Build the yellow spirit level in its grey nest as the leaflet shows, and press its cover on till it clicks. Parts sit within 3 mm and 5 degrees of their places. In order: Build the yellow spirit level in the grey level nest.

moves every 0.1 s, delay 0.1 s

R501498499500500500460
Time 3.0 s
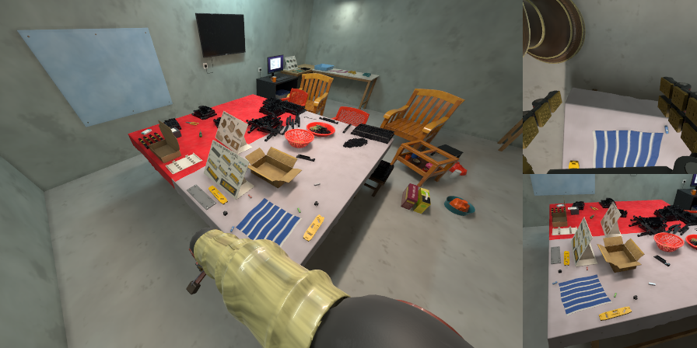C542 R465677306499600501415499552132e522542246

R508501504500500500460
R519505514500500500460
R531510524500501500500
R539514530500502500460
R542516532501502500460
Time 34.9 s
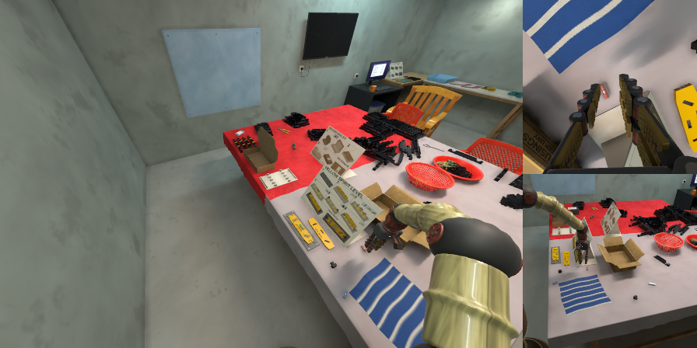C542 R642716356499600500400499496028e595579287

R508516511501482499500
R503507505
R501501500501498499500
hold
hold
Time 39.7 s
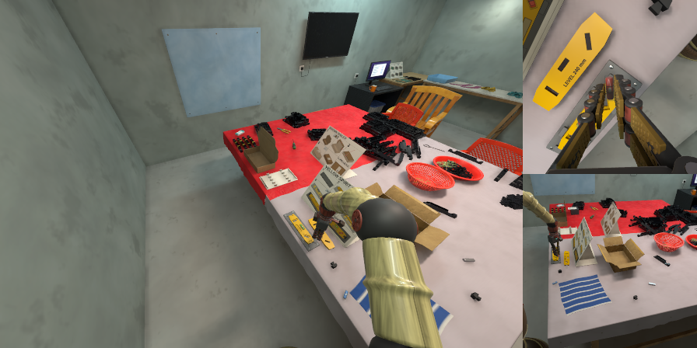C542 R575721377500600499459499409013e563579300

R478515516501492500500
R489516508
R496512502
R500504500501500501500
hold
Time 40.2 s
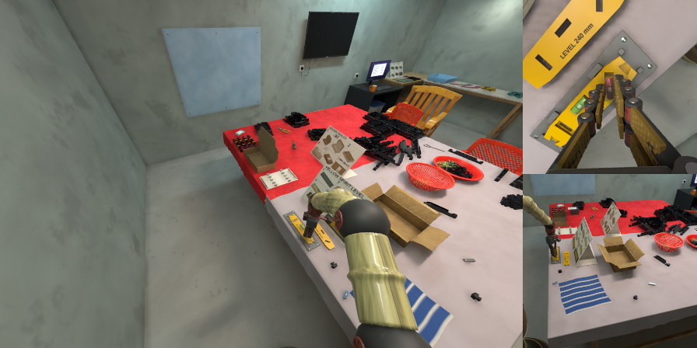C542 R567729383501600500468500405013e558588306

hold
hold
R500500499
R500501499
R501503498
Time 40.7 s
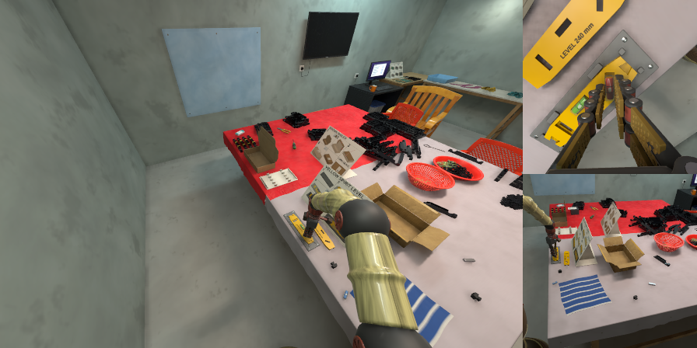C542 R567730383500600500468500405013e559588306

R501503498
R501504498
R500503499
R500503499500501500500
R500502499
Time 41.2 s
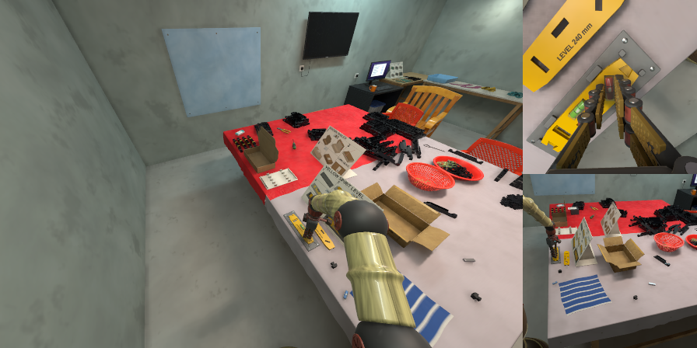C542 R567732383500600500468500405013e559590307

R500498499
hold
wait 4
R501498498500500500510
R501498498500500500508
hold
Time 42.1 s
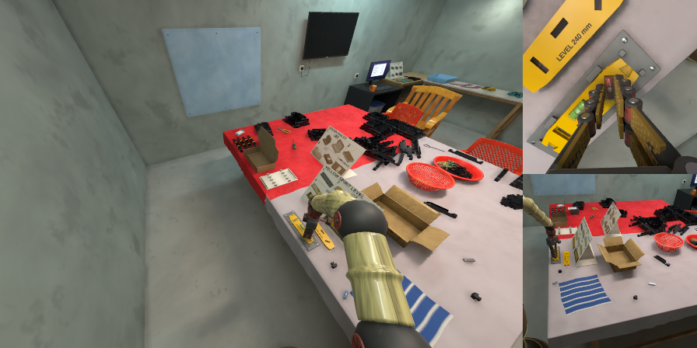C542 R567732383500600500467500405013e559590307

R500498499
hold
hold
hold
R500493499
R500484499501500500507
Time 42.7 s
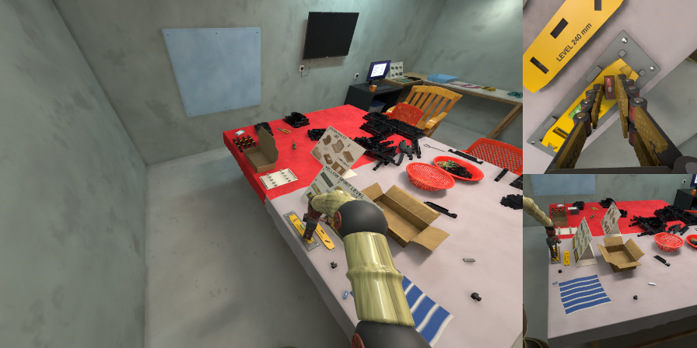C542 R567732383500600500467500405021e559590307

R502474494501504500500
R506469486500511500500
R511472476500521500500
R516481465499529500500
R519490457499533500500
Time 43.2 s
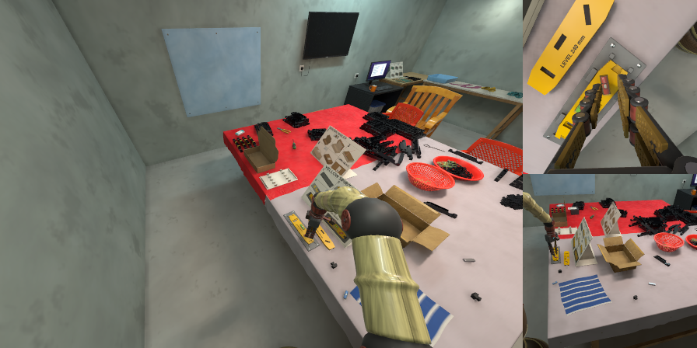C542 R569721378500600501453501412026e560580301

R521494455500534500500
R521496455500535500500
R520496455499534500500
R520497455499534500500
R520498455499534500500
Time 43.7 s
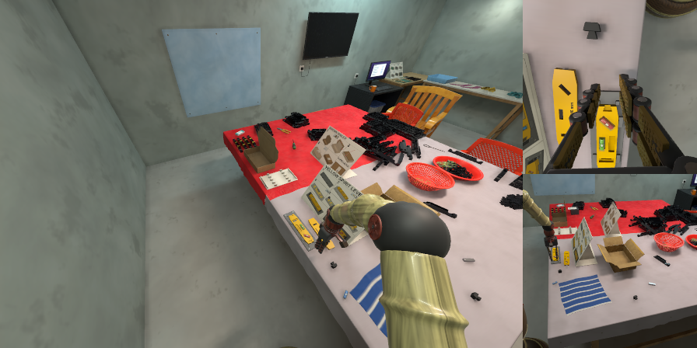C542 R580719356500600501411500455028e565569289

R520500455499534500500
R520500455499534499500
R520502455499534499500
R520503456499534500500
R519504457499533500500
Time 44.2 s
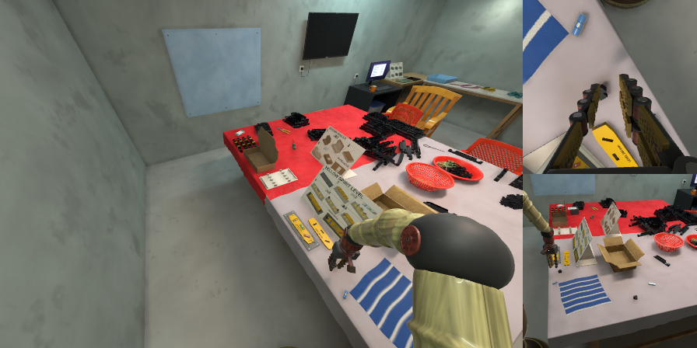C542 R590719334500600501401500516028e570563278

R517504460499531500500
R514504467499525499500
R511504475499519499500
R507502484500511499500
hold
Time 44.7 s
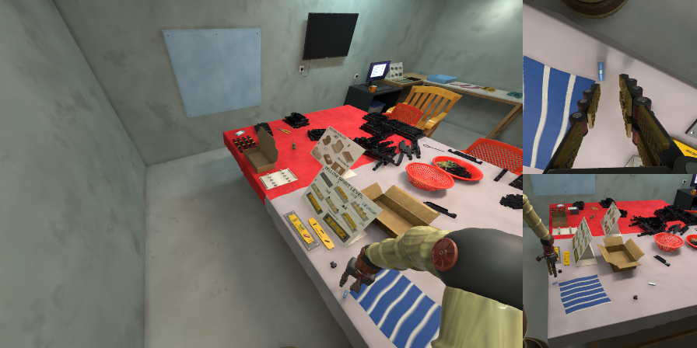C542 R598722316500600500421500561028e576561271

R501498498500501500500
hold
hold
R500500498
R500508495500499500500
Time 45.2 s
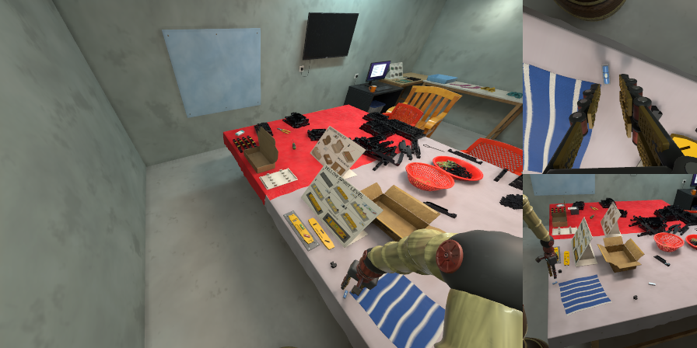C542 R599723314500600500424500565028e576561270

R500517491
R501523492500499500500
R501522495500499500500
R500519497
R499514498
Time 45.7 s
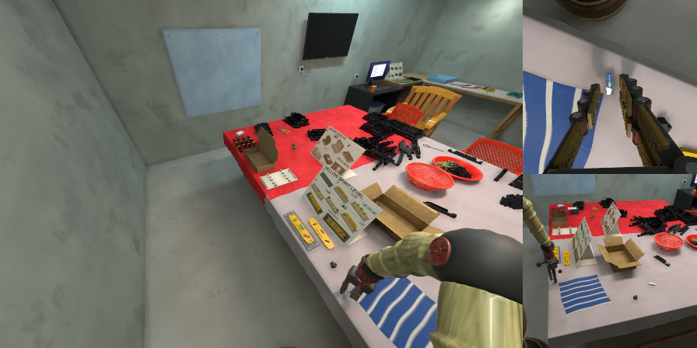C542 R599732312500600500423500564028e579567275

R500506499
hold
hold
hold
R500499499500500500480
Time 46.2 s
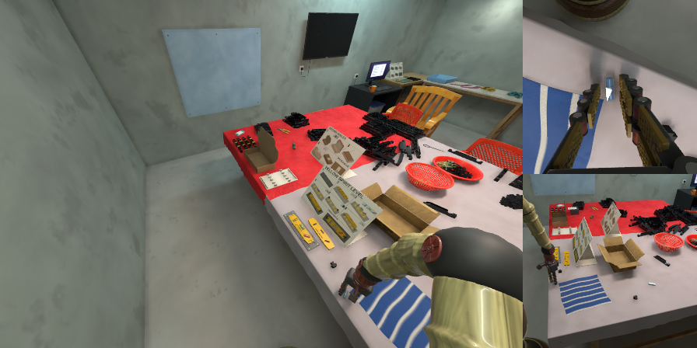C542 R599736312500600500423500563028e580570277

hold
hold
hold
hold
hold
hold
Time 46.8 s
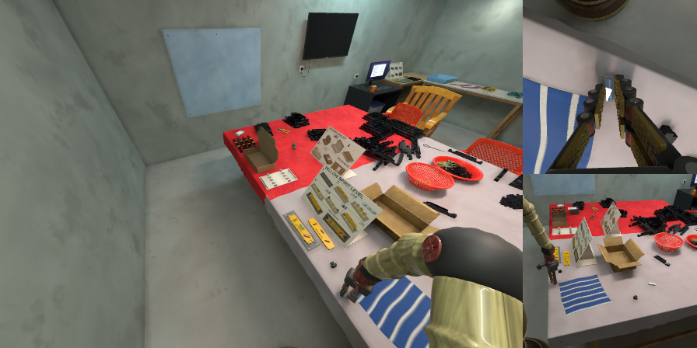C542 R599736312500600500423500563014e580570277

hold
R500497499
R500490499
R500481500
R497471508500501500500
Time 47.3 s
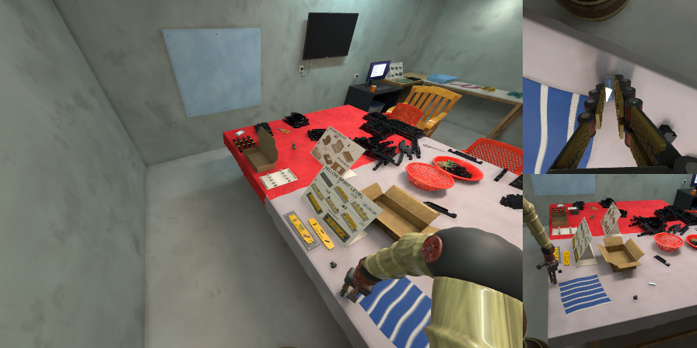C542 R599734311500600500423500563013e580569276

R492465518500503500500
R485469532500505500500
R481476543500505500500
R478483549500506501500
R478486551500506501500
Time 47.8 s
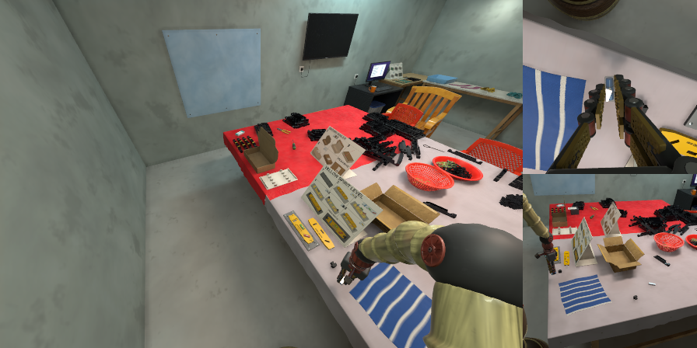C541 R593720324501600500426501568013e572562275

R477488550501506501500
R477489550501506500500
R477491551501507500500
R477495551501507500500
R477498551501506501500
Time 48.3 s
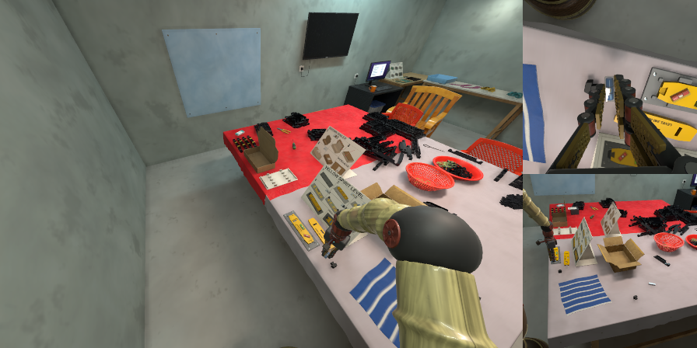C542 R581715351501600499435501576013e565566285

R477499551501506501500
R477501551501506500500
R477504551502506500500
R477507550502506500500
R478508550501506500500
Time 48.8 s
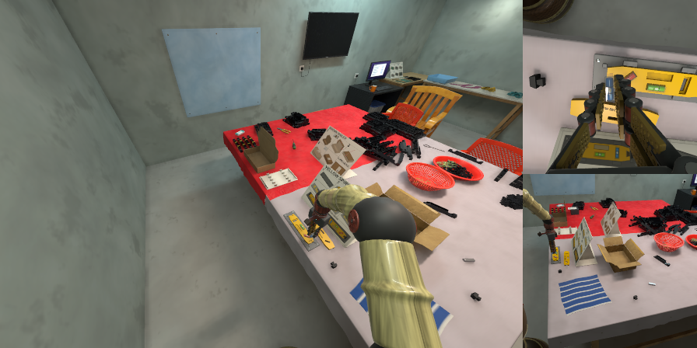C542 R569715378500600499444501583013e559577299

R478510550501506500500
R478513549502506500500
R480515543502506500500
R483515536502505500500
R489516523
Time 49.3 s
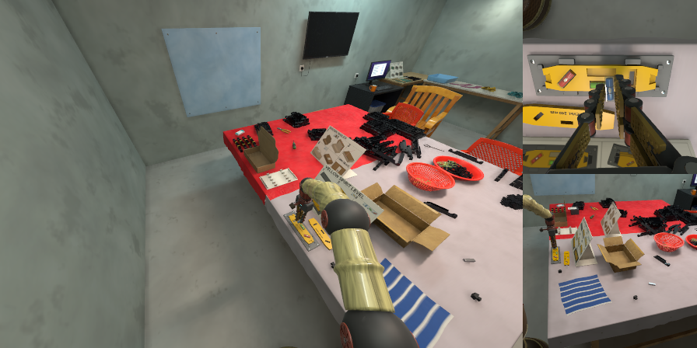C542 R558722403501600499453502588013e553597314

R495516511
R500510502501500501500
R501502499
hold
hold
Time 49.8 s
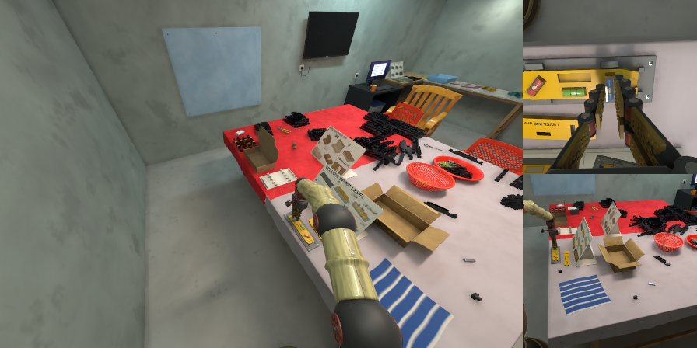C542 R554729410500600500455500589013e552607318

R500499499
R500501499
R499502498
R499503498
R499502498
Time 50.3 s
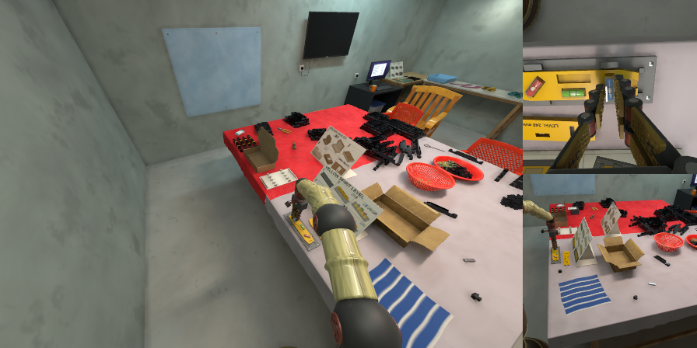C542 R554730410500600499455500589013e552608318

R500503498
R500503499
R500503499
R500503499
hold
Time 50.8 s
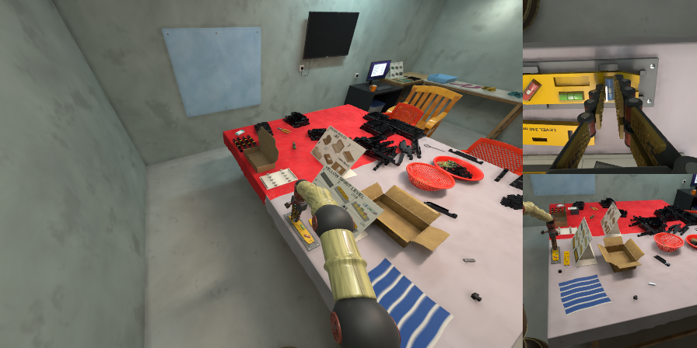C542 R554732410500600500455500589013e551609319

R500498498
hold
hold
hold
hold
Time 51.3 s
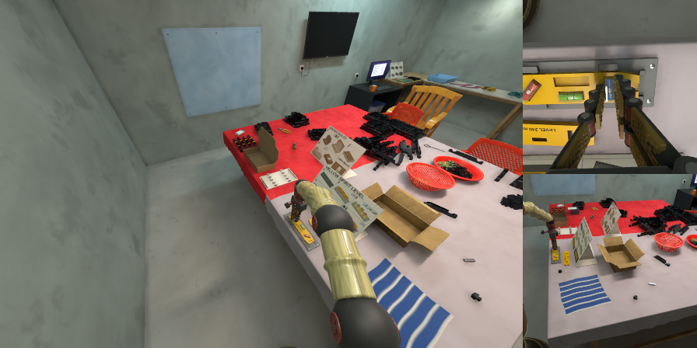C542 R554732410500600500455500589013e551609319

hold
R501498498500500500510
R501498498500500500508
hold
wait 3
R500496499
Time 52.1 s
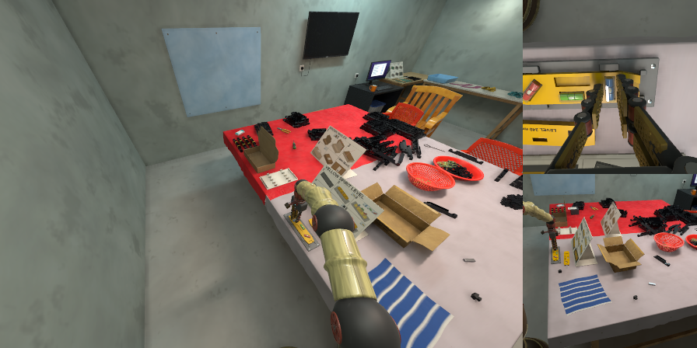C542 R554732410500600500455500589022e552609319

R500488499
R500479499501499500540
R500472498501491500540
R501472495500482500540
R502476493500473500540
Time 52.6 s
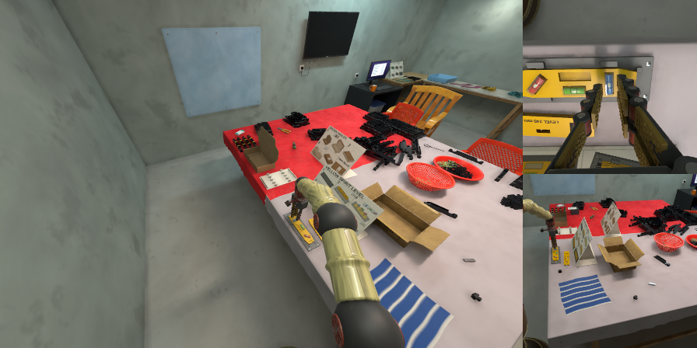C542 R554726410500600500451500587021e551604317

R503482490499466500540
R503487486499463500540
R504488484500463500539
R504488483500463501500
R504488482500463501500
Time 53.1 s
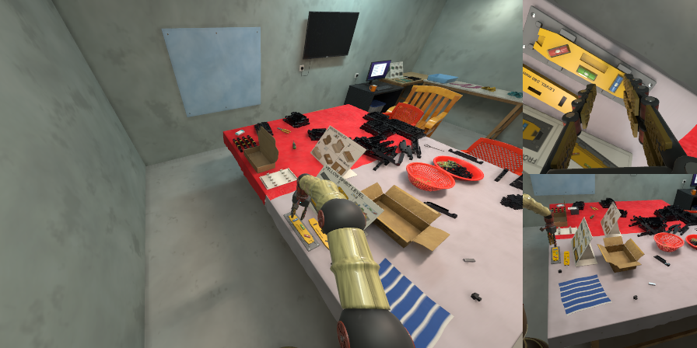C542 R555717405500600500411500545045e552595313

R504489483499463500500
R504490483500464500500
R504491483500466500500
R504492484499471500500
R502494491499482500500
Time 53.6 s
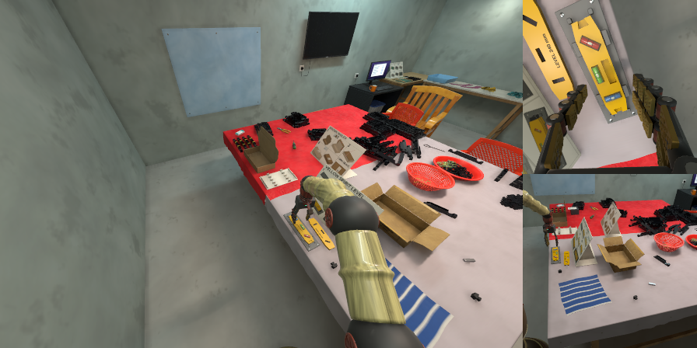C542 R557713397500600501402500481068e553586307

hold
hold
hold
hold
B498495499
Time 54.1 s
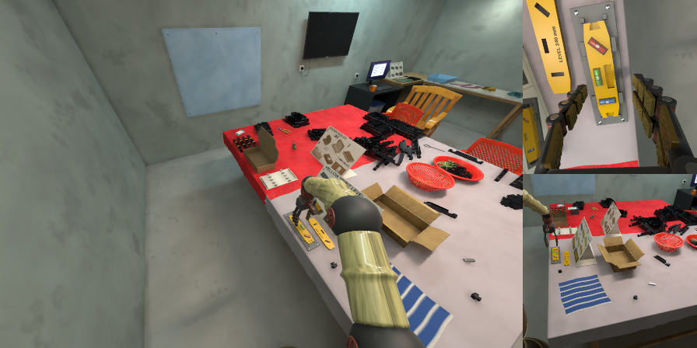C542 R558712395500600500406500466068e553585306

B496487497
B493478494
B490470492
B487462490
B485454488
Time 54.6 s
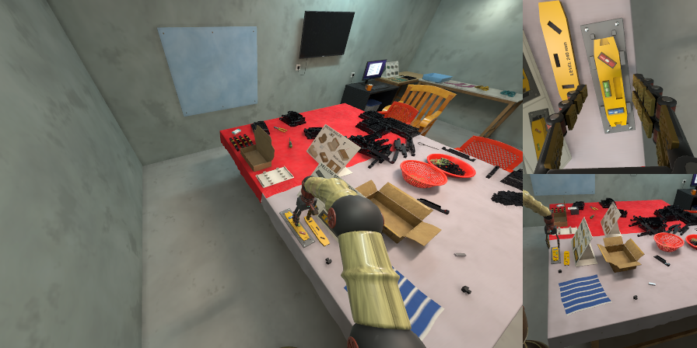C542 R558712394500600499406500466068e554584305

B483448486
B481442484
B479438483
B477434482
B476432482
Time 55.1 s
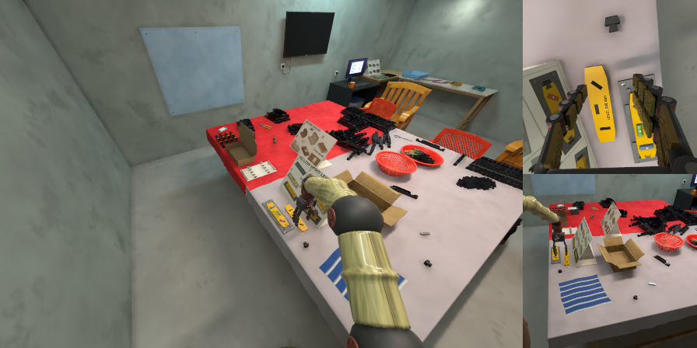C542 R558712394500600499406500466068e554585306

B476431481
B477431481
B477432482
B478435483
B479438483
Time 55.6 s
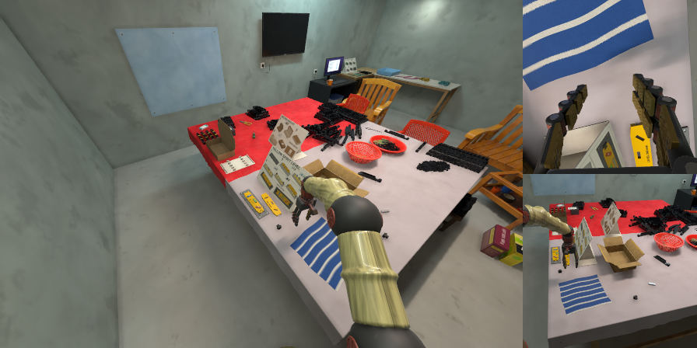C542 R557712395500600499406500466068e553585307

B481443485
B483449486
B485456488
B487463490
B490470492
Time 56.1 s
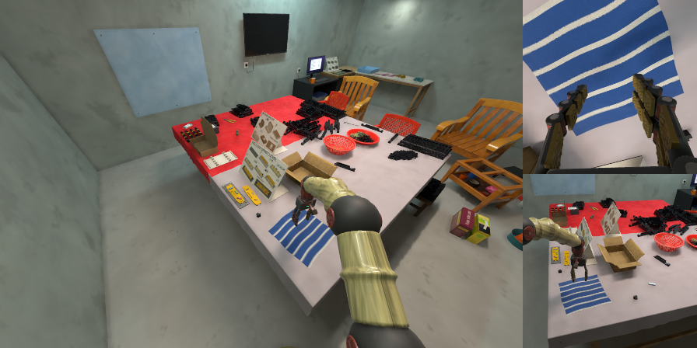C542 R557712395500600500406500466068e552585308

B493479495
B497488497
hold
B503499500
B506498500
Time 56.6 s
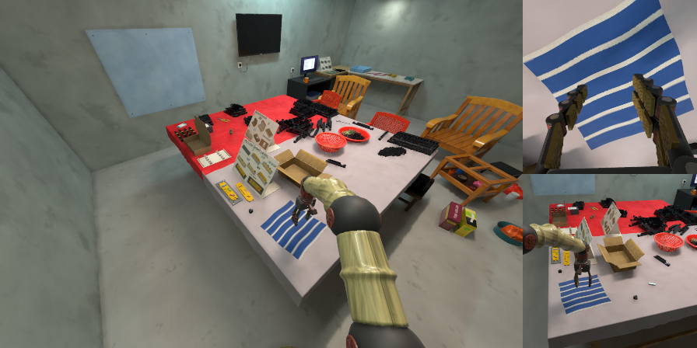C542 R557712396500600500406500466068e552586308

B509496500
B513494500
B516492500
B519491500
B522490500
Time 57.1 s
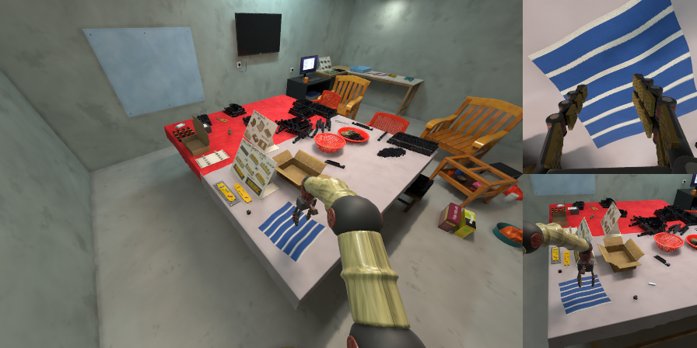C542 R558712395500600500406500466068e554585307

B525488500
B528486500
B531485500
B533484500
B535483500
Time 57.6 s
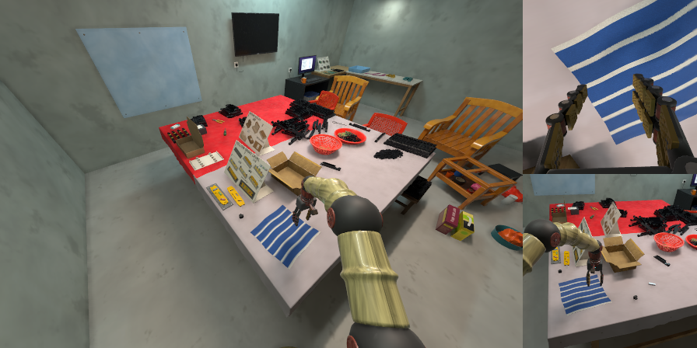C542 R558712395500600500406500466068e554585307

B536483499
B538482499
B539481500
B540480500
B541480499
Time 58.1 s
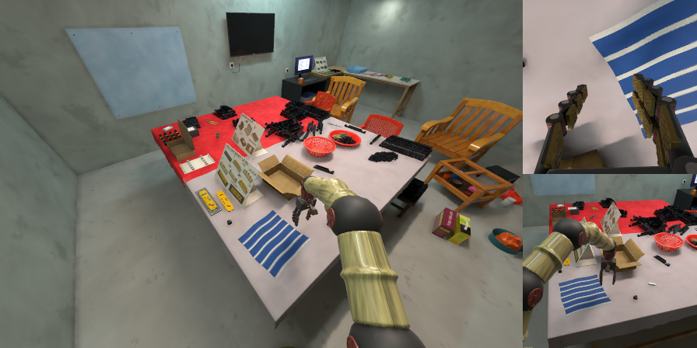C542 R558712395500600500406500466068e553585307

B542480499
B542480500
B541480500
B541480500
B540480500
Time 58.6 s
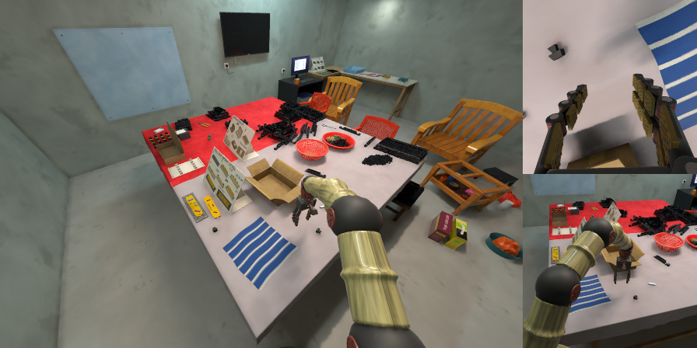C542 R558712395500600499406500466068e553585306

B539481500
B538482499
B537483499
B535483500
B533484500
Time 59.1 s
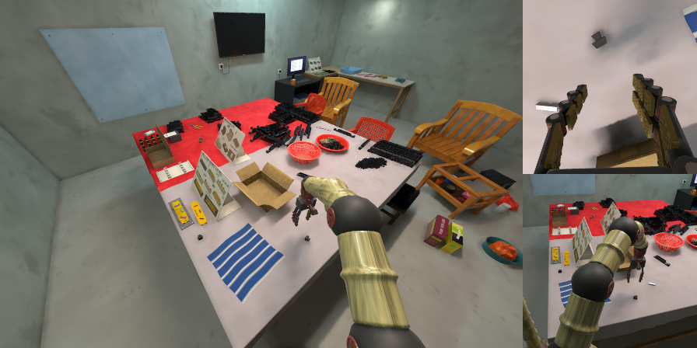C542 R557712395500600500406500466068e553585306

B530485500
B528486500
B525488500
B522489500
B519491499
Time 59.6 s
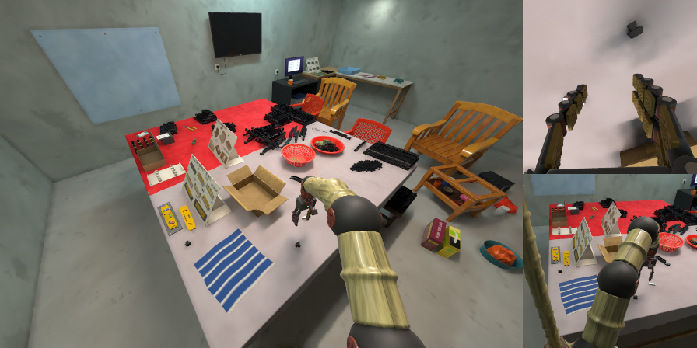C542 R557712395500600500406500466068e553585306

B516492500
B513494500
B510495500
B506497500
hold
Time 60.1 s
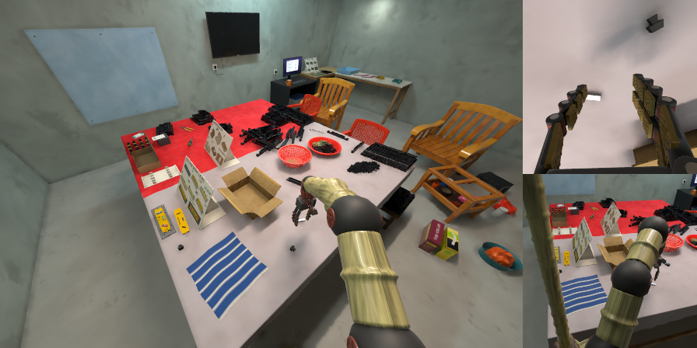C542 R557712395500600500406500466068e553585306

hold
hold
hold
hold
hold
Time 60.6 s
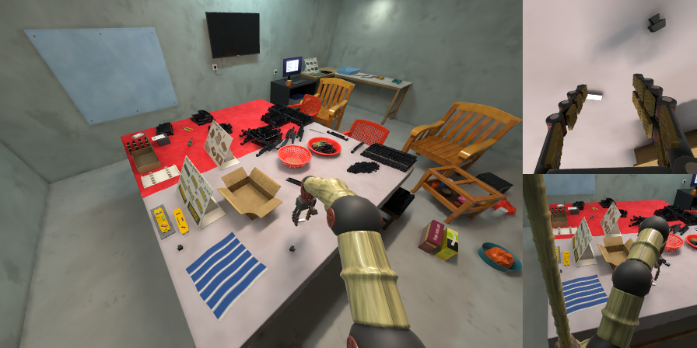C542 R558712395500600500406500466068e553585307

hold
hold
R506504510
R513511521500501500500
R518517529
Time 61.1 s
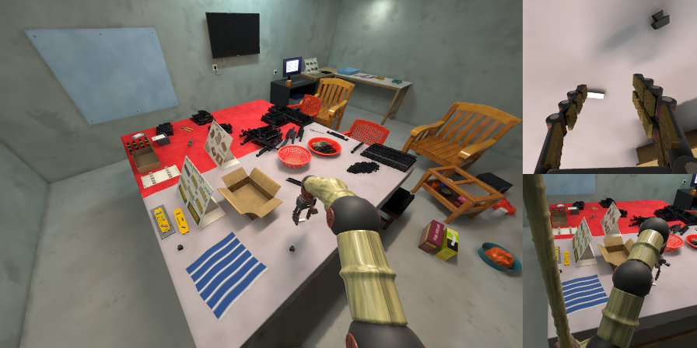C542 R559713398500600500406500466068e554586308

R518518529501501500500
R515515524501501500500
R510510516501501500500
R505504508502501500500
hold
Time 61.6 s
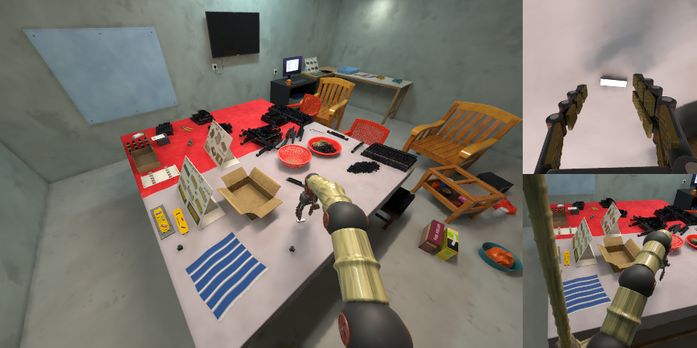C542 R566722410500600499405499468068e558603316

hold
hold
R496508500500504500500
R493518501500508500500
R493524500500509500500
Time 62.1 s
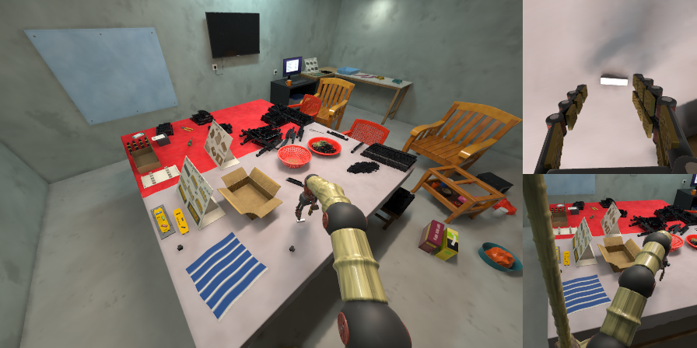C542 R565724411500600500404500472068e558605318

R496522500501508500500
R498518498500505500500
R500513498
R500505499
R500500499501500500500
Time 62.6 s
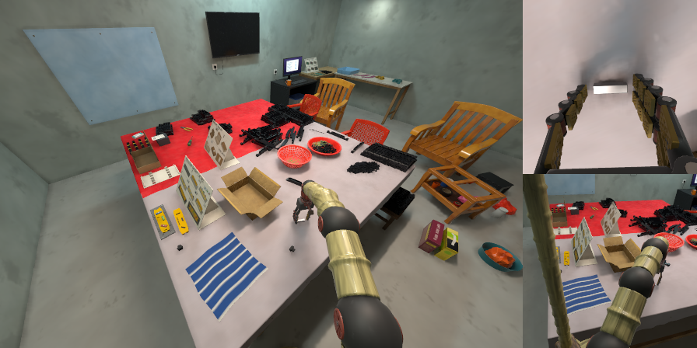C542 R564735411500600499402500481068e557613320

R500498498
hold
hold
hold
R500498498500500500477
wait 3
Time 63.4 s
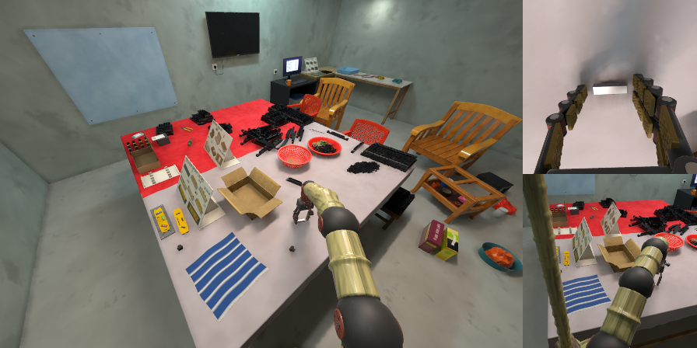C542 R564735411500600500402500482068e557613320

hold
hold
hold
hold
hold
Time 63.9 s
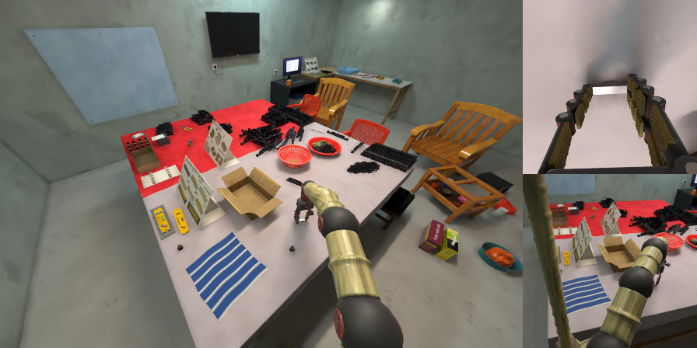C542 R564735411500600500402500481051e557613320

hold
R500493499500500500490
R500485499
R501475499501503500500
R502469497501510500500
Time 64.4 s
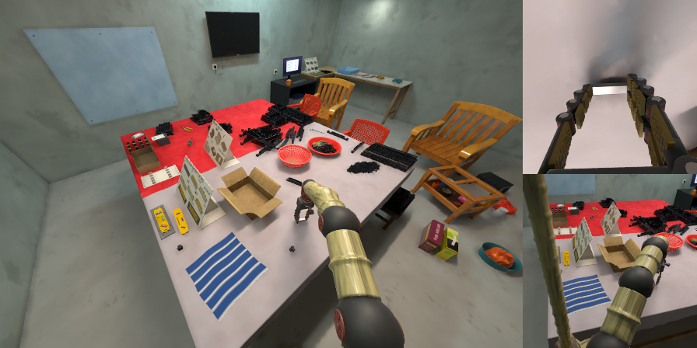C542 R564732411500600500402500482051e557611319

R503468493500518500500
R506471490499526500500
R509475486499530500500
R510477484500532500500
R511477482500532500500
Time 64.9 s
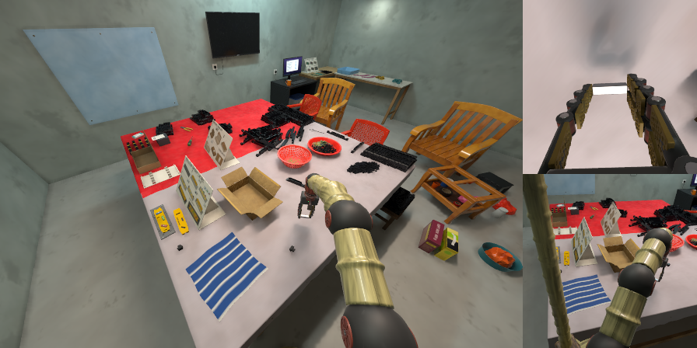C542 R567718407500600500403500522051e558599315

R511477482499532500500
R511478482499532500500
R511479482499532500500
R511477483500532500500
R511477483500532500500
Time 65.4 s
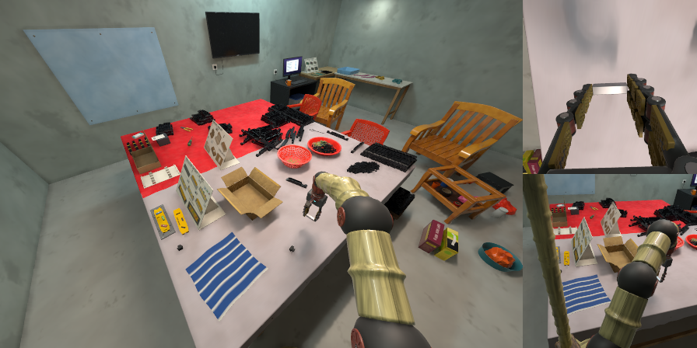C542 R572708398500600500431500573051e560587308

R510479483499530499500
R509483485499525500500
R507489489500517500500
R504494494500508500500
hold
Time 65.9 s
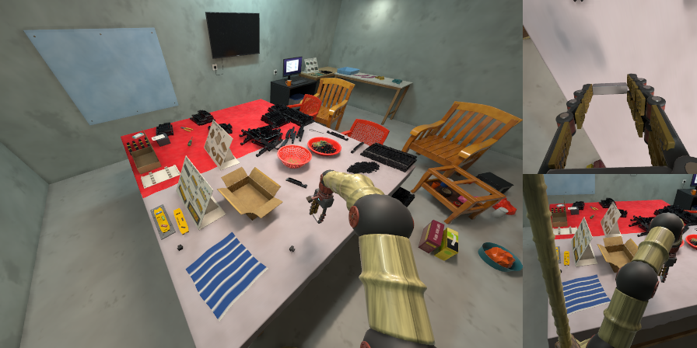C542 R576700392500600501468499595051e562578302

hold
hold
B499501500
B494504502
B487508504
